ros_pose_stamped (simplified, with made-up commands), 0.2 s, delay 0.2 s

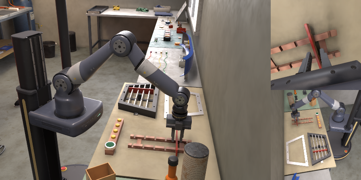R 617 63 828, 0 -1 -100, 96 29 0, 26. Camera 864 -978 1579, -37 82 -43, 91 42 2
pose: {position: {x: 0.6173, y: 0.0626, z: 0.8280}, orientation: {x: 0.596, y: 0.803, z: -0.003, w: 0.002}}
gripper: {position: 0.0261}

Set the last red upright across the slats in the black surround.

pose: {position: {x: 0.6173, y: 0.0629, z: 0.8280}, orientation: {x: 0.596, y: 0.803, z: -0.003, w: 0.002}}
gripper: {position: 0.0001}
